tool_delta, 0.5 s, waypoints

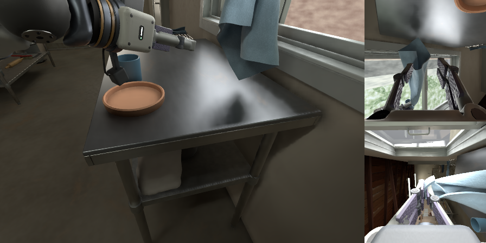R 179 -146 469, -14 -3 99, -1 100 3, 3. L -14 86 383, 63 31 71, -75 0 66, 56. Head 31 37. Camera 266, 0 61 80, 100 0 0

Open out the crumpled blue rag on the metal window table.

R500500500500500500497 L500501500500500501500
